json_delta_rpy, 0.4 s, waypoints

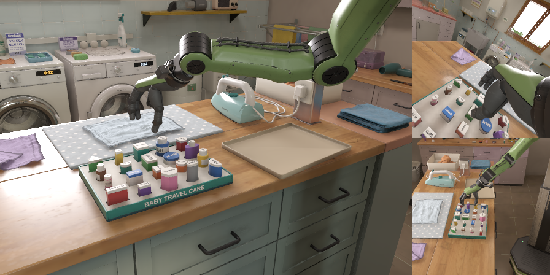R 510 -435 167, 19 -4 -98, 66 -73 16, 60, tips 15 9 124, 24 84 125, 6 84 125, -10 40 66. Base. Camera 427 379 467, -7 -92 -39, -100 7 2

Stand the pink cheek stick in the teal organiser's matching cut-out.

{"arm": {"position": {"x": -26.1, "y": -14.7, "z": -0.3}, "rotation": {"roll": -1.7, "pitch": -0.4, "yaw": 0.1}, "thumb": {"thumb_x": 0.3, "thumb_y": 0.7, "thumb_z": 0.0}, "index": {"index_x": 0.0, "index_y": -0.3, "index_z": 0.0}, "middle": {"middle_x": -0.1, "middle_y": -0.4, "middle_z": -0.1}, "ring": {"ring_x": 0.0, "ring_y": 0.0, "ring_z": -0.2}}}
